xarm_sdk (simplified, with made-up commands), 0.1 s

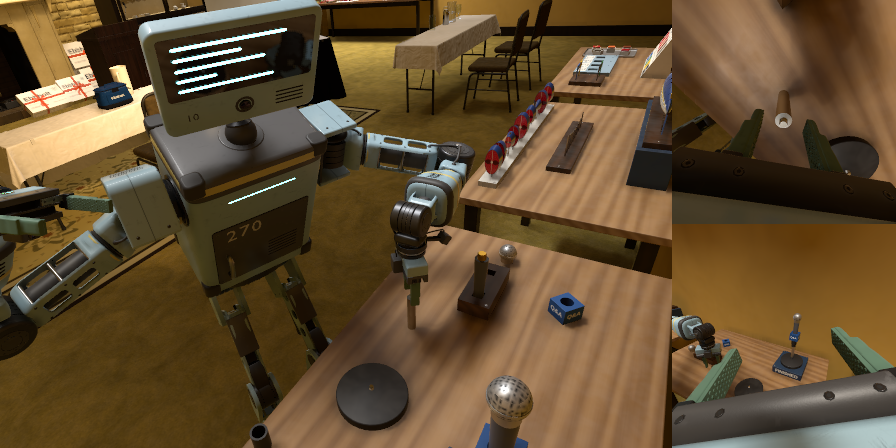R 348 -354 1329, 73 68 -7, 67 -68 30, 110. L 413 216 896, 0 -1 -100, 88 -47 0, 49. Base. Camera 1002 -315 1600, -73 43 -53, 56 82 -11
right.set_servo_cartesian([348.5, -353.8, 1328.7, 102.9, -72.1, 120.8])
right.set_gripper_position(850)
left.set_servo_cartesian([412.8, 216.5, 895.5, 179.9, 0.4, 62.1])
left.set_gripper_position(380)
base.move(0.0, 0.0, 0.0)

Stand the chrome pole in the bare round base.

right.set_servo_cartesian([348.4, -353.7, 1328.8, 102.9, -72.1, 120.9])
left.set_servo_cartesian([412.9, 216.3, 871.2, 179.8, 0.4, 62.1])
base.move(-0.2, 0.1, 0.0)
